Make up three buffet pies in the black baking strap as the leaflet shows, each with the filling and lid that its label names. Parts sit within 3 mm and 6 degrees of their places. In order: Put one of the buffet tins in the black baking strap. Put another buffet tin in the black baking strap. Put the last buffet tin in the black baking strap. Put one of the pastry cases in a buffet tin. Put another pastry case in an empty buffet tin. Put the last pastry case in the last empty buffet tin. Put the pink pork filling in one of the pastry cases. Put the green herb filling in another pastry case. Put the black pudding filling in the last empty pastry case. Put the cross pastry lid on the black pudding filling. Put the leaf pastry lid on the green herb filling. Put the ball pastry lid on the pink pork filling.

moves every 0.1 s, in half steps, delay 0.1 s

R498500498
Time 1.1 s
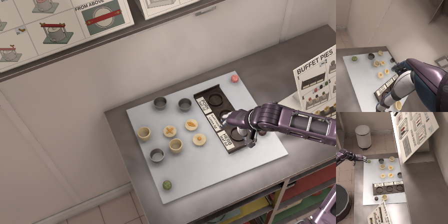C556 R531764406500600500427500568081t513490603i518589604m503590605r489590602l476588586e608721361

B500498504
B500492513
B500484526
B501475539
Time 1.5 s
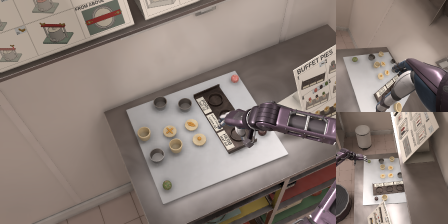C556 R526764408500600500423500564081t513490603i518589604m503590605r489590602l476588586e607722366

B501469550
B502464560
B502459568
B503455572
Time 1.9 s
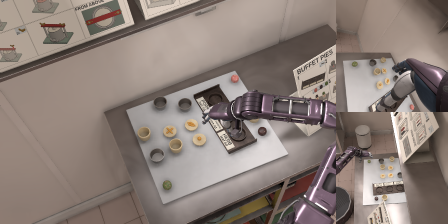C556 R513764414500600500414500551081t513490603i518589604m503590605r489590602l476588586e599721388

B503454574
B503455574
B503456572
B503459567
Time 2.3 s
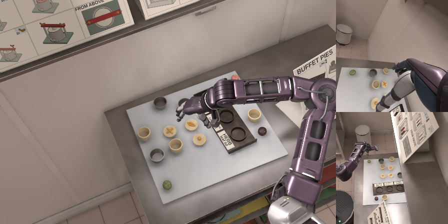C556 R494764420500600500405500530081t513490603i518589604m503590605r489590602l476588586e583721413

B502463560
B501469551
B501475540
B500483528
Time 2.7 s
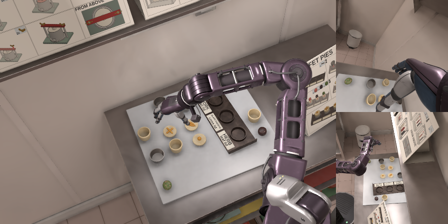C556 R479764420500600500401500514081t513490603i518589604m503590605r489590602l476588586e568721428

B500491515
hold
hold
hold
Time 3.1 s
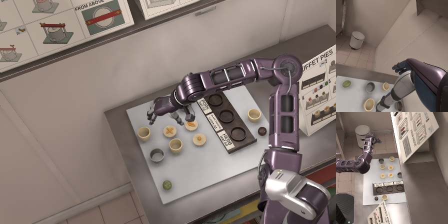C556 R476764420500600500401500512081t513490603i518589604m503590605r489590602l476588586e566721430

hold
R499500501
hold
hold
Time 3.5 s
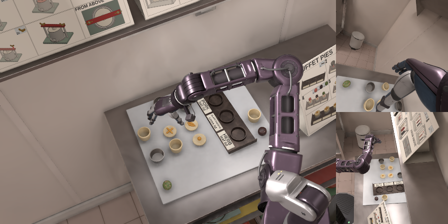C556 R476764420500600500401500512081t513490603i518589604m503590605r489590602l476588586e566721430

hold
E491501
E467504
E436508
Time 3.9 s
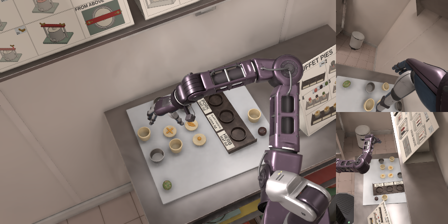C556 R476764420500600500401500512081t513490603i518589604m503590605r489590602l476588586e566721430

E412512
E405513
E421510
E451506
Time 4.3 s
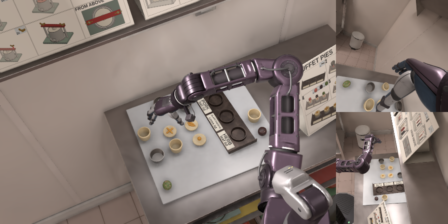C556 R476764420500600500401500512081t513490603i518589604m503590605r489590602l476588586e566721430

hold
hold
hold
hold
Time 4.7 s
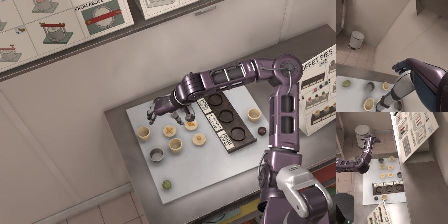C556 R476764420500600500401500512081t513490603i518589604m503590605r489590602l476588586e566721430

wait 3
Rr500497501
Ri501500500m501500500r500480500l501490505
Ri502500500r501451484l504464503
Rm502500500r502449462l506447484
Rr502468457l505458462
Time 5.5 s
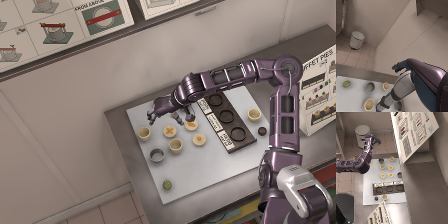C556 R476764420500600500401500512081t513490603i520589604m505590605r491536577l481541581e566721430

Rr501490472l502482463
Rl500498479
Rr500500498
R494498500t500504501i500493501m500495500r500501496l500500497
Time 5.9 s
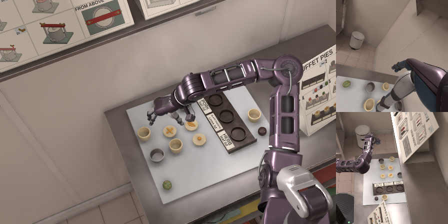C556 R476764420500600500401500512081t513489603i520589604m505590605r491533559l482532552e566721430

R479496506
R463504512t500504501m500495500
R448534520t500504501m500499500
R443568522502498501500t500515502i500494501m500494500r500500499l501500499
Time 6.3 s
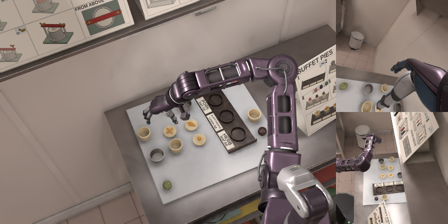C556 R468768423500600500401501512075t513495605i520582605m505584605r491534556l482533550e559721430

R452596519t500503500i500499500m500499500r501500500l501500500
R469612512t500512501i500494501m500493500r500500499l500500499
R483616507t500495499i500503500m500501500r500500501l500500501
R489618503t500495499m500501500
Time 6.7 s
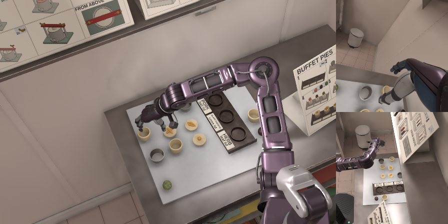C556 R463788426501600500401501511062t513504606i520578606m505579605r492534555l482533549e550726432

R492616500i500504499
R494612498
R498598499r500500499
R501576498
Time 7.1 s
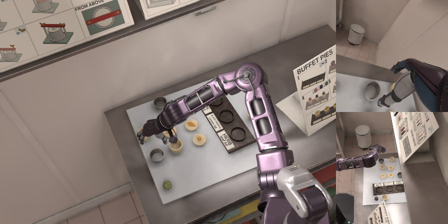C556 R461810427501600500401500511072t513497605i520582605m505582605r492534556l482533550e542734434

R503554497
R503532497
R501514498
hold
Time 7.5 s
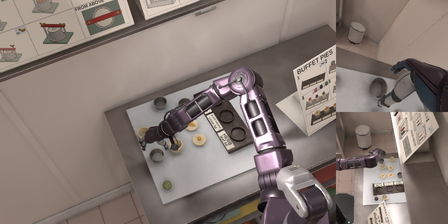C556 R461818427500600500401500511072t513497605i520582605m505582605r492534555l482533550e540738435

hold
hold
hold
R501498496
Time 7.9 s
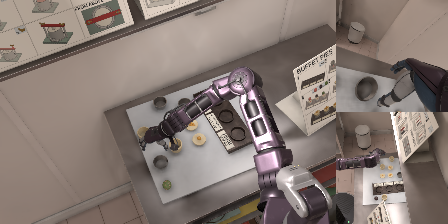C556 R461818427500600500401500511072t513497605i520582605m505582605r492534555l482533550e540738435

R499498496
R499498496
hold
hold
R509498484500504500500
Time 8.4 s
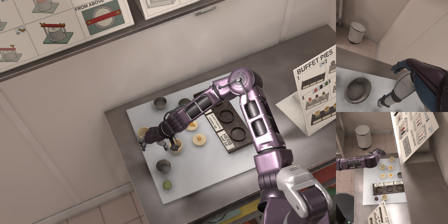C556 R461818426500600500401500511072t513497605i520582605m505582605r492534555l482533550e540738435

R519500466500510500500
R528516448500518500500
R533536439500522500500
R525552453500518500500
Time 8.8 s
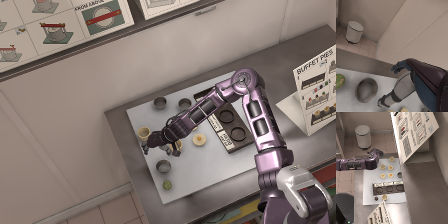C556 R465821419500600500402500520072t513497605i520582605m505582605r492534555l482533550e542744436

R512560474500510500500e470520497
R503550489e470508495
R502534494e478502496
hold
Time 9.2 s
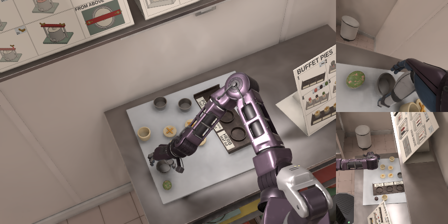C556 R468831414500600501404500526072t513497605i520582605m505582605r492534555l482533550e536746436

R501504498
hold
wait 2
Rt500512500i500488500m500488500
R501500498e495494496
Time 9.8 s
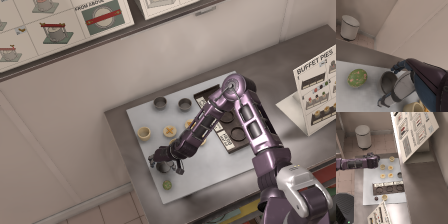C556 R468832414500600500404500526072t513497605i520581605m505582605r492534555l482533550e536746435

Rt500511500i500489500m500488500
Rt500510500i500494500m500493500
Rt500503500i500499500m500499500l500500499
R501498498t500505500m500499499r500500498l500500498
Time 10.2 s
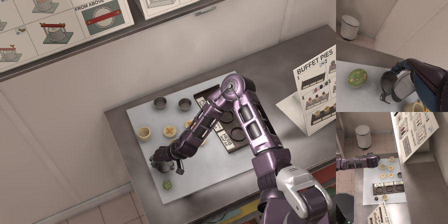C556 R468833414500600500404500526051t513507605i520570605m505571606r492534555l482533550e535746435

R501488498l501500498e501488498
R504472501t500506500i500497500m500496499r500500497l501500498e511478499
R517448513500498500500l501500498e546470508
R534432527500494500500e572464509
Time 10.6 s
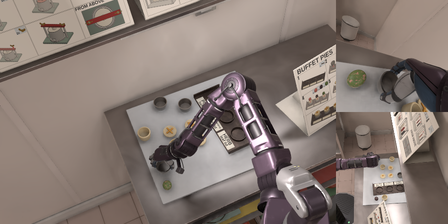C556 R469827416500600500403500526051t513507605i520571605m505571605r492534552l483533547e539742435

R552446541500490500500r500500498l500501498e579456503
R565470553500486500500e573450495
R574488564501484498500
R582496573501484498500
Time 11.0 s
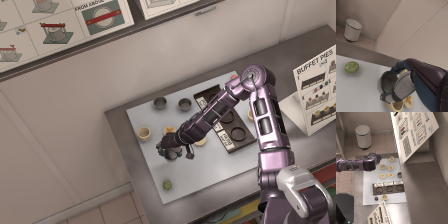C556 R479820424499600500402499518051t513507605i520570605m505571605r492533551l482534546e554732435

R591498578501484498500r500501499
R593498579501482498500
R595498579501482498500
R591500578501482498500
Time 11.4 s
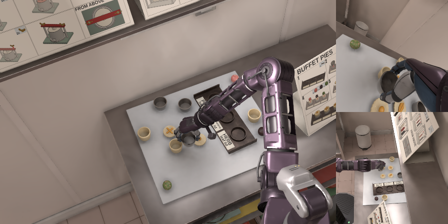C556 R498819440500600500400500506051t513507605i520570605m505571605r492534550l482534545e563723431

R589500577501482498500
R589500577501482498500
R586500574501482498500
R585502572500482500500
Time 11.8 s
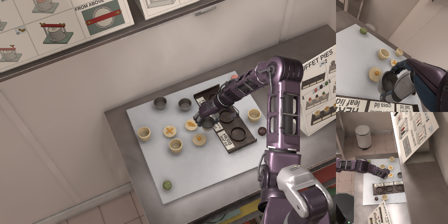C556 R516819456500600500400500493051t513507605i520570605m505571605r492534550l482534545e567723431

R575508563500484500500
R558516549501488498500
R536522532501492498500
R516522515
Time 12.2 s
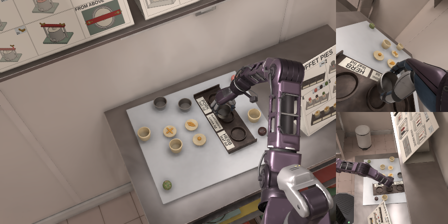C556 R531822469500600500402500482051t513507605i520570605m505571605r492534550l482534545e568730433

R505514504
hold
R499500498
hold
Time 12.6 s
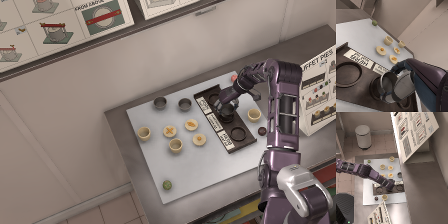C556 R532824470500600500402500482051t513507605i520570605m505571605r492534550l482534545e568732434

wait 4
R496498499
hold
R499500498
hold
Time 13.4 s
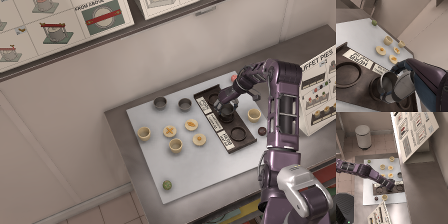C556 R532824470500600500402500482051t513507605i520570605m505571605r492534550l482534545e568732434

hold
R499510498
R499522496
R499528498
R501526498
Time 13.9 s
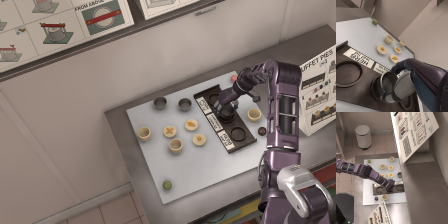C556 R532828470500600500402500482051t513507605i520570605m505571605r492534550l482534545e568735435

R501520498
R499512498
R499506498
hold
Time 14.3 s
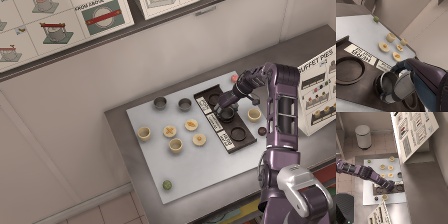C556 R532831470500600500402500482051t513507605i520570605m505571605r492534550l482534545e567737436

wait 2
R499500498t500503500i499499500m500498500
Rt499500500i500499500m500499500
Rt500498500i500502500m500502500
R501500498t500496500i500505500m500505500
Rt500490500i500512500m500511500r500500501l500500501
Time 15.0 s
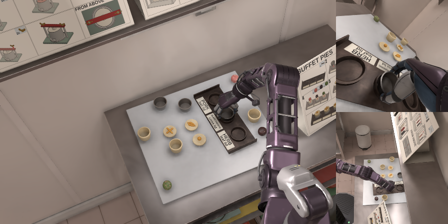C556 R532832470500600500402500482054t513505605i520571605m505572605r492534550l482534545e567738436

R499498498t500492500i500509500m500509500r500500502l500499503
R499490498m500505500
R494476498r500500502l500499503
R477452506500508500500
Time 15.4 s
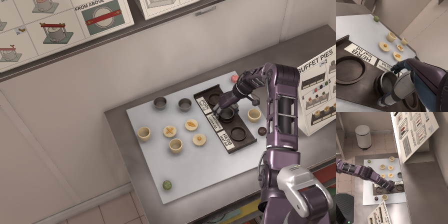C556 R532831470500600500402500482072t513497605i520581606m505582605r492534552l482533548e568736435

R457434512500516500500r500500502
R428440522500528500500l500500501
R405458530500536500500r500500502
R393480536502540501500
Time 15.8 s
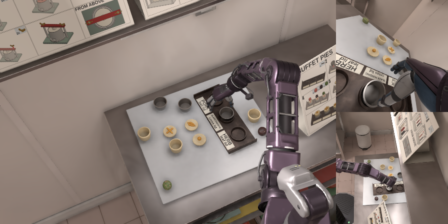C556 R521819474500600500400500496072t513497605i520581605m505582605r492534554l482532550e563730434

R390494538502540501500
R395506535502540501500
R405512532502538501500
R421522526501530502500
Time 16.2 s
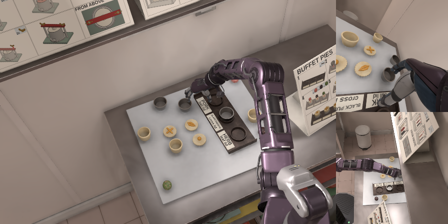C556 R500819482501600500403501524072t513497605i520581605m505582605r492534555l482532550e549733435

R445528517501520502500
R472526510501512502500
R491518503
hold
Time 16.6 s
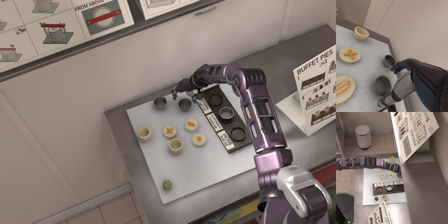C556 R490824485500600500407501536072t513497605i520581605m505582605r492534555l482532550e542739436

hold
R501500498500502500500
R501500498
hold
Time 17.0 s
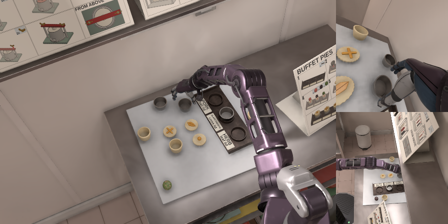C556 R490825485500600500407500537072t513497605i520581605m505582605r492534555l482532550e542740436

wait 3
R501498496
hold
hold
R501498496
hold
hold
R501512498
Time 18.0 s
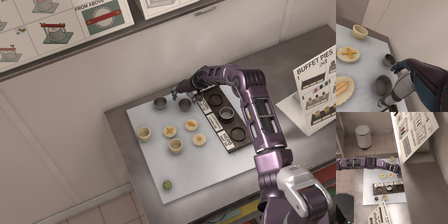C556 R490825485500600500407500537072t513497605i520581605m505582605r492534555l482532550e542740436

R501524498
R502532499
R501528498
R501522498
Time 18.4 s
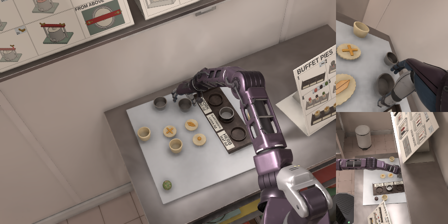C556 R490830485500600500407500537072t513497605i520581605m505582605r492534555l482532550e542744437

R501514498
hold
hold
R501498496
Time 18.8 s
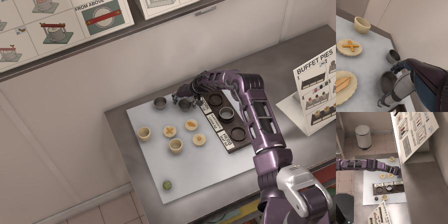C556 R490833485500600500407500537072t513497605i520581605m505582605r492534555l482532550e542746437

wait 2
Rt500511500i500489500m500488500
R501500498
Rt500510500i500489500m500488500
Rt500509500i500490500m500495500
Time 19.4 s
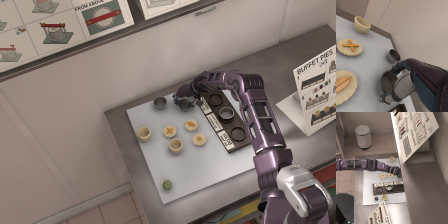C556 R490833486500600500407500537052t513506605i520570606m505570605r492534555l482532550e542747437

Rt500500499i500501500m500499500
R501494496t500505500i499500500m500498500r500500499l501501499
R505478497500498500500r500500497l501500498
R513460500500494500500t500507500i500497499m500496499
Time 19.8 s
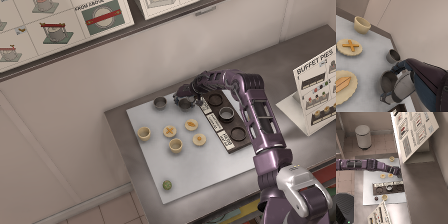C556 R490832486500600500407500537052t513506605i520571606m505571606r492534554l482533549e542745437

R542446506500484500500t500506500l500500498
R576446513500474500500i500497500r500500498l500500498
R604464517500468500500
R611486519500464500500
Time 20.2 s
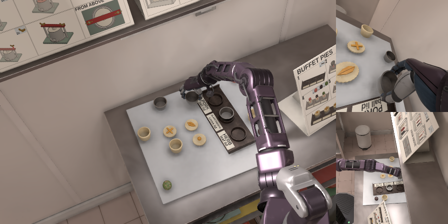C556 R504822488500600500402500521051t513507605i520570605m505570605r492534551l482533547e552740437

R600500516500466500500r499501498l500501499
R582508512501470498500
R556512507501480498500
R535514502499488498500
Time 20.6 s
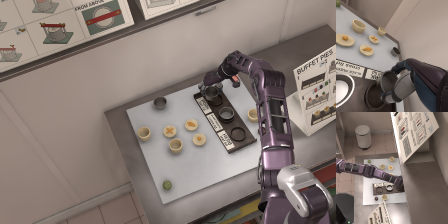C556 R521823492499600500400499501051t513507605i520570605m505570605r491535550l482534546e559746438

R515510498
R505504497
hold
hold
hold
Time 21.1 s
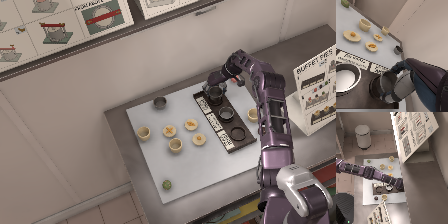C556 R522825492500600500400500499051t513507605i520570605m505570605r491535550l482534546e559749439

R499510498
R499522498
R499526498
R501524498
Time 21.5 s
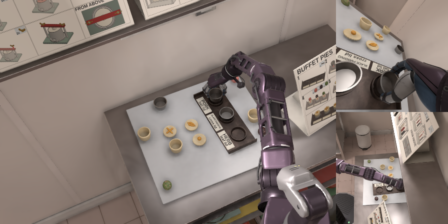C556 R522829492500600499400500499051t513507605i520570605m505570605r491535550l482534546e560753439

R501518496502500501500
R502512494
R499504496
R499500496
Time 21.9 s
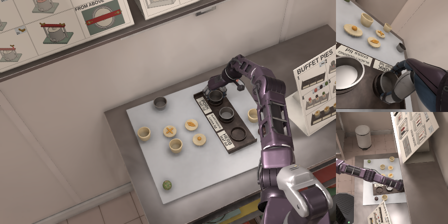C556 R522831492500600500400500499051t513507605i520570605m505570605r491535550l482534546e560756439

hold
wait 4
R500496494
hold
hold
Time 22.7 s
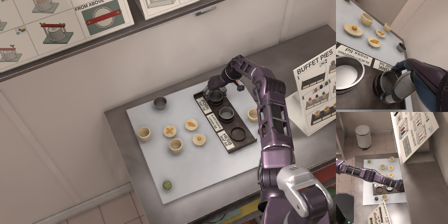C556 R522831492500600500400500499051t513507605i520570605m505570605r491535550l482534546e560755439

R499498496
hold
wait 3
Re512510502
R501498496
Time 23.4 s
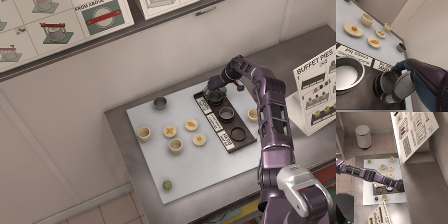C556 R522831492500600500400500499051t513507605i520570605m505570605r491535550l482534546e561755439

hold
Re507512498
hold
hold
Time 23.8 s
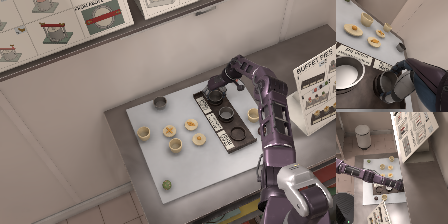C556 R522832492500600500400500499051t513507605i520570605m505570605r491535550l482534546e563757439

Rl500500499
R501500496t500503500i500499500m500498500
Rt500499500i500501500m500501500l500500501
R499500496t500498500i500503500m500503500l500500501
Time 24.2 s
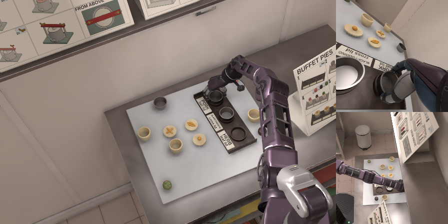C556 R522832492500600500400500499052t513506605i520571606m505571605r491535549l482534545e563757439

Rt500496500i500505500m500504500
Rt500490500i500510500m500511500r500500502l500500501
Rt500492500m500509500r500499504
R499490498
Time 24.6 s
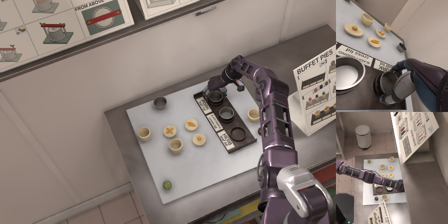C556 R522832492500600500400500499067t513499605i520579606m506578606r491535550l481534546e563756439

R497476497500502500500r500499504l501500501e510492501
R480452496500508500500r500500502l501500501e517476499
R458436494500514500500r500500502l500500501
R425448492501524498500l500500501
